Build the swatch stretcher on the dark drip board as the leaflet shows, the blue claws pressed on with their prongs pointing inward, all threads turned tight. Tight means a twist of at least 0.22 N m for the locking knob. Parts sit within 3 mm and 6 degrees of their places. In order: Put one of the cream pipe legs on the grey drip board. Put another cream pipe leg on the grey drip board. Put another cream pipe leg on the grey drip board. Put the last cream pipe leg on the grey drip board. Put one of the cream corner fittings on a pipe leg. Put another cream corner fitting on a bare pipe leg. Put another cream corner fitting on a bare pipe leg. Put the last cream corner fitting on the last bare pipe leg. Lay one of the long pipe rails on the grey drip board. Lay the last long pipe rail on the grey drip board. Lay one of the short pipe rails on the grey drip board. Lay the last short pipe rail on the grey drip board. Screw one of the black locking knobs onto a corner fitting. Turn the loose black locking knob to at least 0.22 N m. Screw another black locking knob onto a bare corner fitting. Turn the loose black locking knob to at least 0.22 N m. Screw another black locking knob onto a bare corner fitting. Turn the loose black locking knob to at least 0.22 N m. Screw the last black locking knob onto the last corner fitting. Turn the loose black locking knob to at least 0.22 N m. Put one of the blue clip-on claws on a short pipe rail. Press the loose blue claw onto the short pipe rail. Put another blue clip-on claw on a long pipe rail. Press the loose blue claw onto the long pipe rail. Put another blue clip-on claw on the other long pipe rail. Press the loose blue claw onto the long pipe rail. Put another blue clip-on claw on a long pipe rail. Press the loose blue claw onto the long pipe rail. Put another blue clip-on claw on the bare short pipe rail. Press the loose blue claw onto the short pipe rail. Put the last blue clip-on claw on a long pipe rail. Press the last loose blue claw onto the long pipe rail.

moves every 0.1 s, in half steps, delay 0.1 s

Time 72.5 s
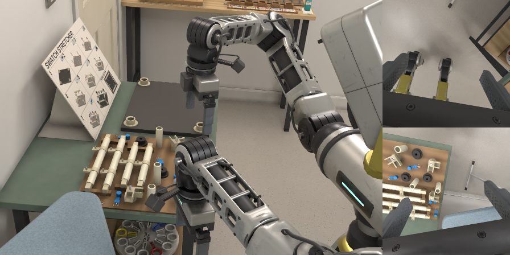C532 R511655505500600500533500405110e556618558 L508684431500600500467500595110e551640373

hold
B500500498
B500500494
B500500487
B500500480
B500500474
B500500468
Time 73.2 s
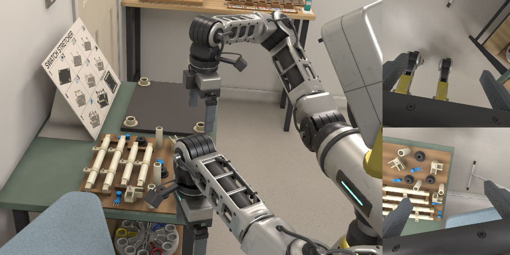C532 R513655509500600500528500404110e562618561 L507684435500600500472500596110e546640377

R502500501 L499500502 B500500462
B500500456
B500500450
L502500501 B500500445
B500500440
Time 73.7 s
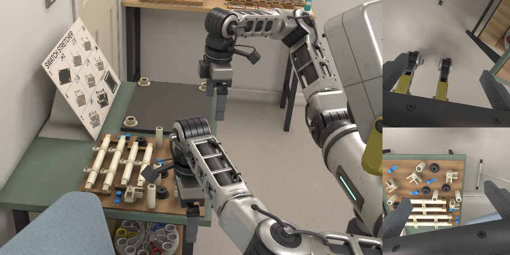C532 R526655527500600500510500401110e582618568 L506684455500600500489500599110e535640390

R501500503 B500500435
B500500431
B500500428
B500500424
B500500421
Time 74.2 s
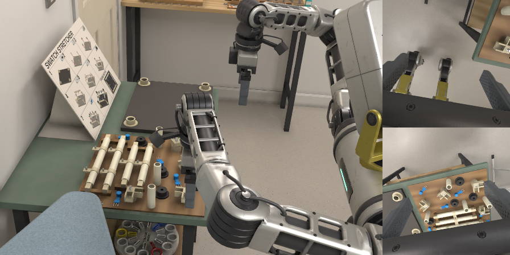C532 R545655545500600500487500401110e613618573 L510684480500600500513500599110e521640412

B500500419
B500500417
B500500415
B500500414
B500500414
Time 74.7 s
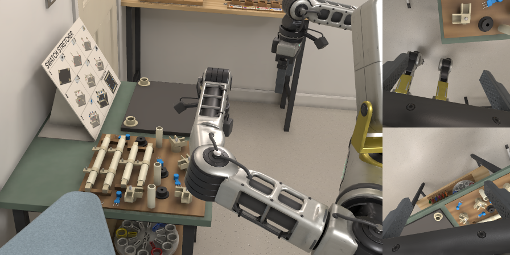C532 R577655562500600500458500409110e651618567 L524684510500600500542500591110e514640443

B500500414
B500500415
L502500501 B500500416
B500500417
L500500500 B500500419
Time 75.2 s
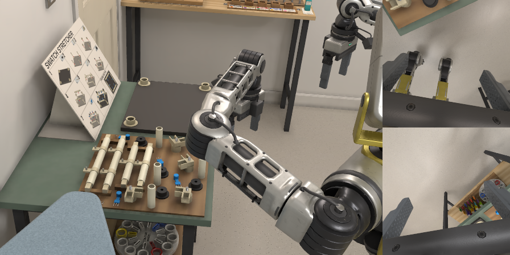C532 R618655568500600500429500430110e685618550 L550684538500600500571500570110e517640475

B500500422
B500500425
B500500428
B500500432
B500500436
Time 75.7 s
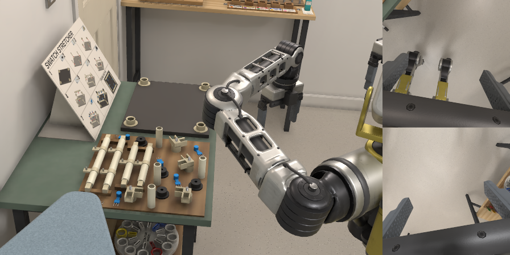C532 R650655562500600500412500452110e709618526 L576684552500600500588500548110e527640501

B500500441
B500500446
B500500451
R497500501 L497500501 B500500457
B500500463
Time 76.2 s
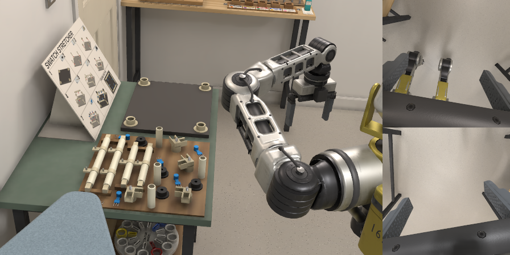C532 R669655554500600500405500468110e722618506 L595684558500600500595500532110e538640517

B500500469
B500500475
B500500481
B500500488
R499500502 L498500499 B500500494
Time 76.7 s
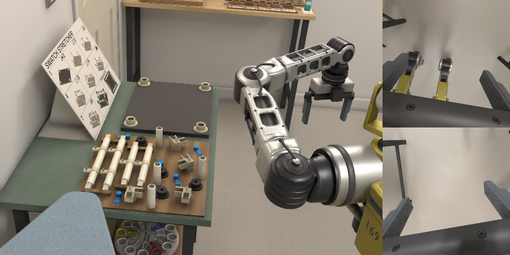C532 R679655548500600500402500478110e726618497 L605684559500600500598500522110e544640523

B504500499
B512500501
B523500501
B534500500
B543500500
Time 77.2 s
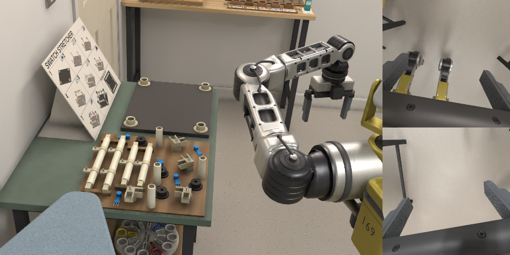C532 R677655554500600500402500478110e724618505 L604684565500600500598500522110e542640532

B551500501
B557500501
B562500501
B566500501
B568500501
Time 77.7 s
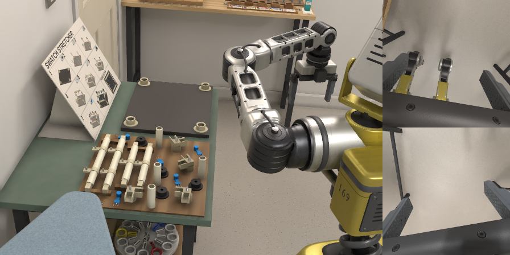C532 R670655587500600500402500478110e717618536 L596684598500600500598500522110e535640562

B568500501
B567500501
B564500501
B560500501
B554500501
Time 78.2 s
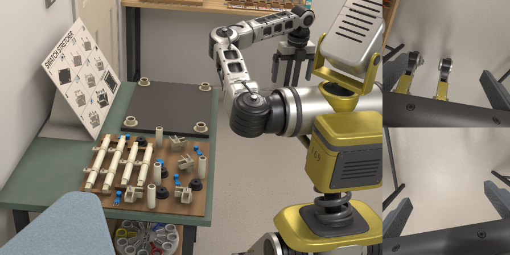C532 R662655622500600500403500478110e709618571 L588684632500600500597500523110e527640596

B546500500
B537500500
B528500500
B518500501
B508500501
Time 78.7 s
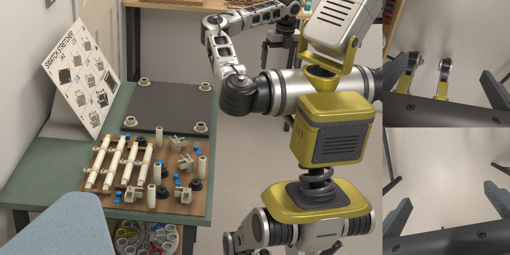C532 R657655640500600500403500478110e705618589 L584684650500600500597500523110e522640614

B501500503
B499500509
B500500517
B501500524
R497500501 L497500501 B501500531
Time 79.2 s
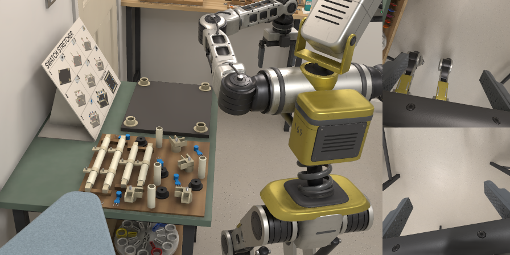C532 R654655643500600500403500474110e703618594 L580684650500600500597500526110e519640611

B500500538
B500500545
B500500551
B500500557
B500500562
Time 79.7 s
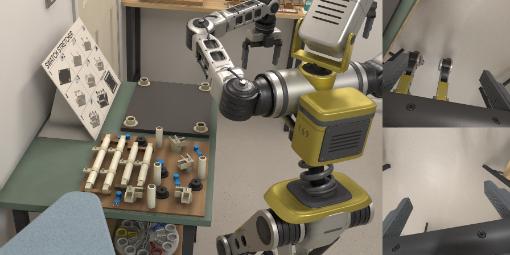C532 R637655651500600500409500459110e692617613 L563684646500600500591500541110e508640597

B500500567
R497500501 B500500571
L498500499 B500500575
B500500578
B500500581
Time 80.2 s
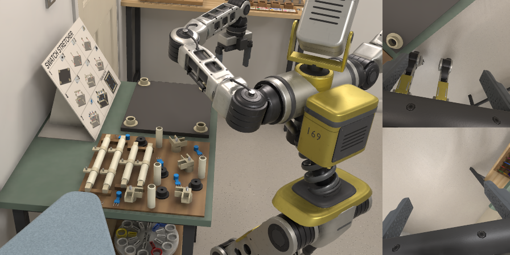C532 R603655659500600500425500434110e670617637 L534684633500600500575500566110e497640572

L500500500 B500500583
B500500585
B500500585
B500500585
B500500584
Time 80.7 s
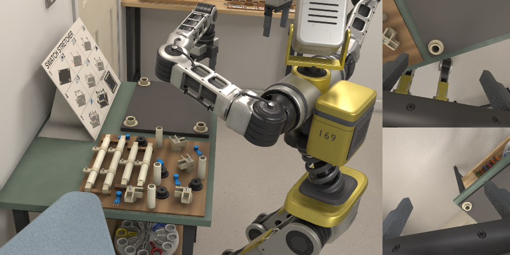C532 R570655657500600500446500416110e637617656 L511684613500600500554500584110e492640540

B500500583
B500500582
B500500579
B500500576
B500500572
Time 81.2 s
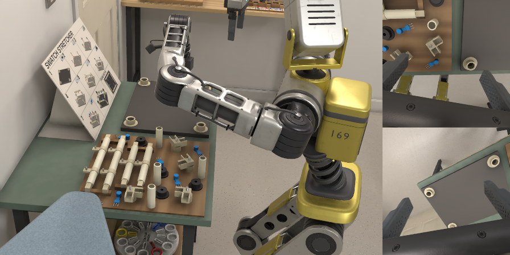C532 R537655645500600500474500403110e601617663 L494684585500600500526500597110e498640511

B500500568
B500500563
R502500501 B500500558
B500500552
B500500546
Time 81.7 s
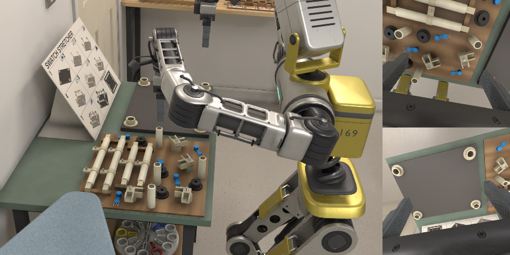C532 R515655629500600500498500400110e574617662 L487684560500600500502500600110e508640490

L501500503 B500500540
B500500533
B500500526
R501500503 B500500518
B500500511
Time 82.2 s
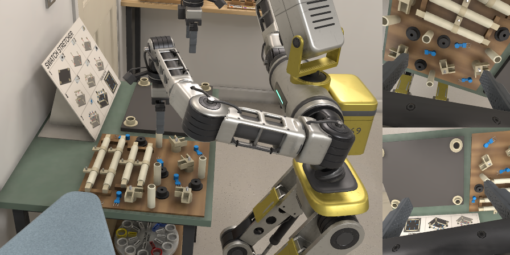C532 R504655618500600500511500401110e560617659 L485684546500600500489500599110e514640480

hold
hold
L502500497
L515498481
L527498460
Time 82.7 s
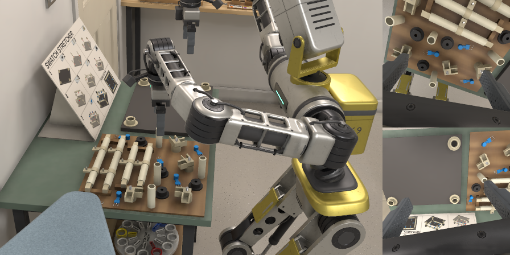C532 R503655617500600500512500401110e559618659 L486684544500600500488500599110e515640478

L542496437
L555494421
L560492412
L563494412e538498406
L563494412
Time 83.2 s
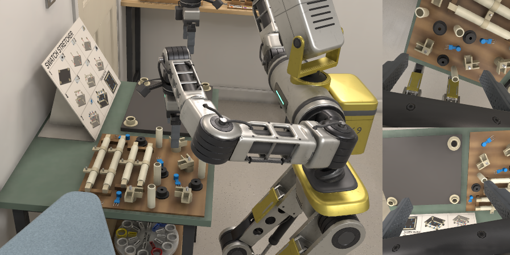C532 R503655617500600500512500401110e559618659 L499682525499600500488500599110e521640455

L563494412
L561494411
L561494411
L562494414
L562492414
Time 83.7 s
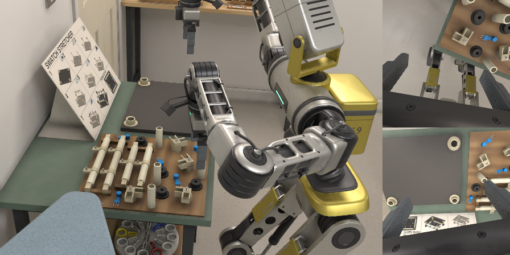C532 R503655617500600500512500401110e559618659 L515681502499600500488500599110e538643432

L561492411
L561494411
L563494412
L562494414
L558492416
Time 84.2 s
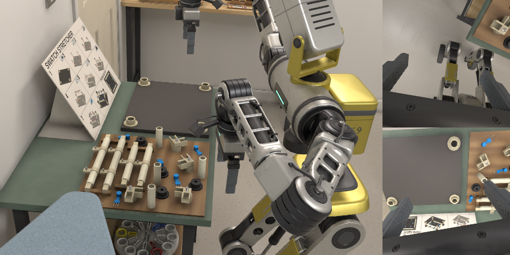C532 R503655617500600500512500401110e559618659 L532679479500600500488500599110e565647416

L554494423
L542496441
L527496460
L513498480
hold
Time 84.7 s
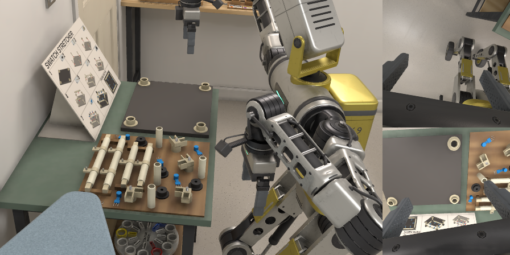C532 R503655617500600500512500401110e559618659 L543678463500600500488500599110e586651412

hold
hold
hold
R499500502500502500500
R499502509497506501500
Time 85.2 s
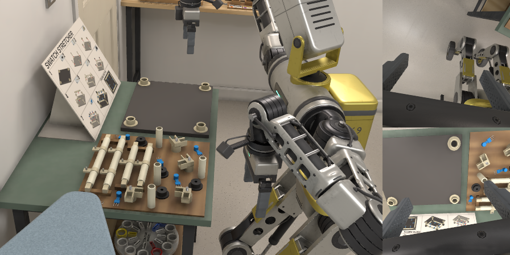C532 R503655617500600500511500401110e559618659 L543678463500600500488500599110e586651412

R499504513495512504500
R500506519492518505500
R499510523492520505500e518524516
R498514525491524504500e520528517
R498516525488526504500e518538521
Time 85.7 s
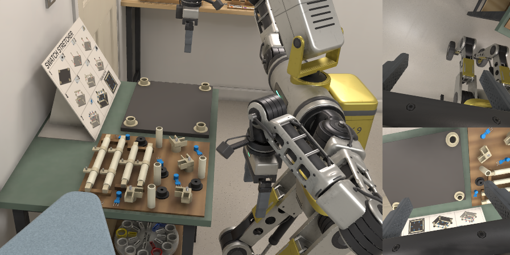C532 R503657622496600494495494400110e563624663 L543678463500600500488500599110e586651412

R497522524485526502500e516550524
R496526521483526501500e512554522
R496532514481524500500e511560521
R495536504479520499500e501566517
R494540491478514498500e491570514
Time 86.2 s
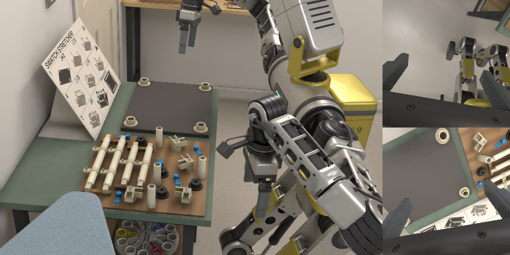C532 R502665627492597478473477407110e566640669 L543678463500600500488500599110e586651412

R491540480477508495500e485568509
R488540466478502493500e479556503
R488540452479498492500e494494498
R482512439480492502500e508430491
R463390424479486544500e537368476
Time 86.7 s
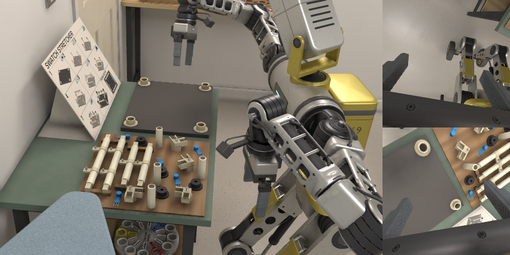C532 R499674617495591459471460413110e564643669 L543678463500600500488500599110e586651412

R462316403452478572500e534440491
R493370410434474548500e511540512
R489490472455498507500e485590519
R521520452466470502500e472584511
R521710369579458427500e336284366
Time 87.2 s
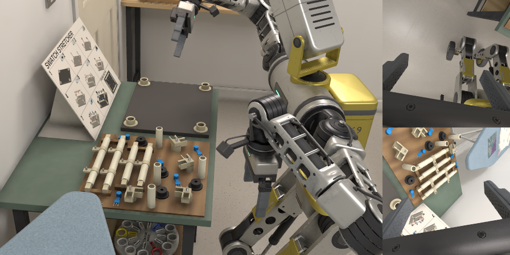C532 R496653599481564425501424435110e565647670 L543678463500600500488500599110e586651412

R509698362602466432500 Le502498501
R503690341610464442500
R515656304594448455500
R526614290579440469500
R540588305561444482500
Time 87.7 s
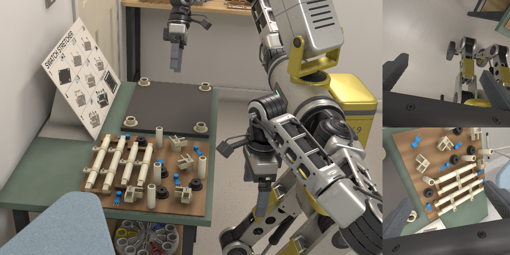C532 R495670583503592461498461408110e548610650 L543678463500600500488500599110e586651412

R539552359543458496500
R524510435525478509500e460480432
R510490476518490513500e478504479
R506496480518492513500e472514485
R504498479517494511500
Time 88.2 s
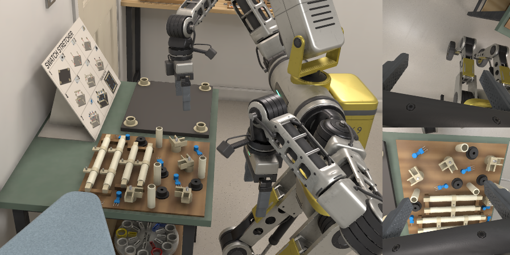C532 R501676562506599491520490403110e531603628 L543678463500600500488500599110e586651412

R504498486514494509500
R503498492510496506500
R502498494507498504500
R502500497503500502500
hold
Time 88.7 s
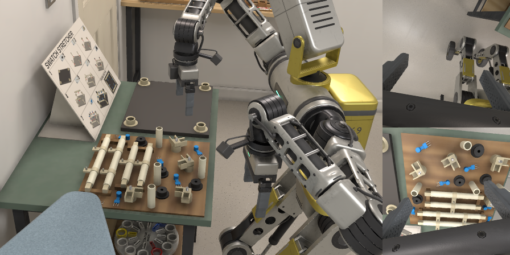C532 R502676559500600500523500403110e524609627 L543678463500600500488500599110e586651412

hold
hold
Re486522508
R498498503502500501500
R494498510501502503500
R490494515502506504500
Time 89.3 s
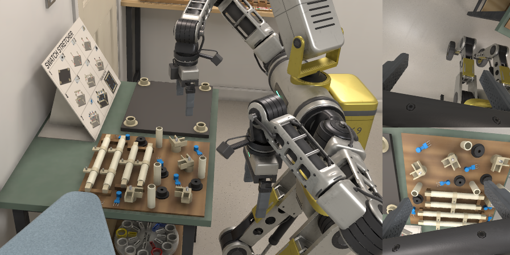C532 R502675560500600500523500403110e523612628 L543678463500600500488500599110e586651412

R485492524502510504500e514490511
R481490533503512507500e521488516
R479488541505514508500e527488522
R477484552505518508500e530488524
R474480559504522509500e536488530
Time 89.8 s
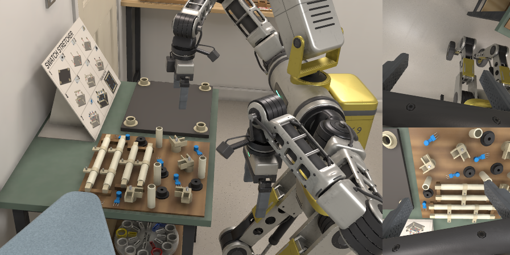C532 R497673568495600503513504401110e529609633 L543678463500600500488500599110e586651412

R476480565504524509500e541488533
R477478573504526509500e545492533
R479476579502528511500e550494536
R483476586501530510500e553498540
R488476590499532509500e556502542
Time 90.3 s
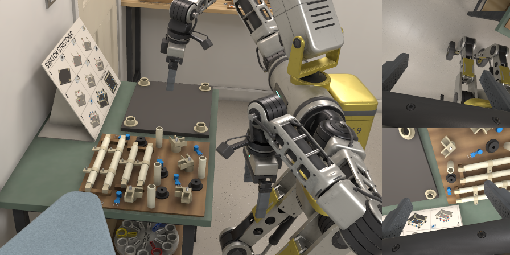C532 R491667587487599508488506401110e541607643 L543678463500600500488500599110e586651412

R493480593499532509500e559508542
R499484592497532508500e560514543
R506488591494534506500e559522545
R510496589490532505500e558530546
R514504582488530504500e555538544
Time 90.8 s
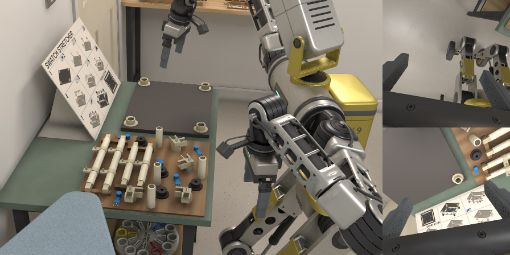C532 R491663612483598508459500409110e557613655 L543678463500600500488500599110e586651412

R519512576487530501500e550544541
R519520567487528499500e545550538
R520530555484524499500e535558534
R518536542482520498500e530562531
R515540528482516495500
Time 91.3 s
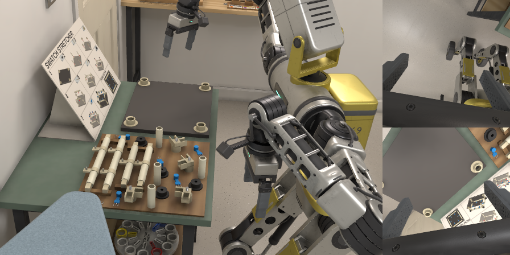C532 R496669631483598496437486424110e569628666 L543678463500600500488500599110e586651412

R511544516483512494500e508568524
R507548504483508494500e497568519
R504548490484504492500e489564514
R499546478484500492500e476564508
R494542468486496491500e470564507
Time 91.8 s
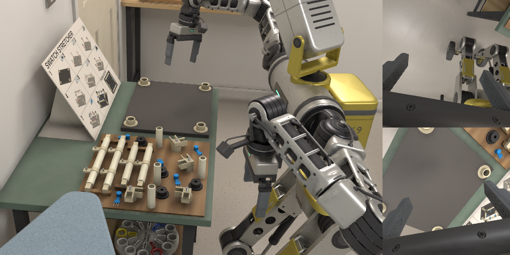C532 R498681630489597480431478431110e568645670 L543678463500600500488500599110e586651412

R491536461490492494500e461554502
R491532454493490493500e457548497
R490528451494488494500e454542494
R488522448496486495500
R488518448500484496500e445534486
